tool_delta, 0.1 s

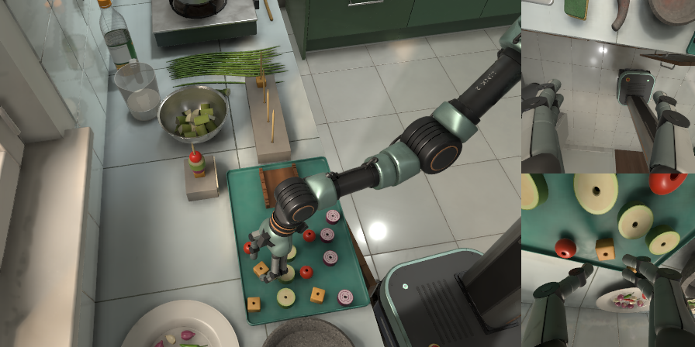R -26 953 392, -32 93 -20, 54 0 -84, 41, tips 0 -30 145, 12 28 147, -12 28 147. L 361 736 27, 0 100 0, -25 0 97, 126, tips 0 75 145, 12 -74 147, -12 -74 147. Base. Camera 1014, -2 82 57, 100 3 0

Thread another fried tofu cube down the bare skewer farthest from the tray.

R500498500500500500499t500500500i500500500m500500500 L500500500 B500500500
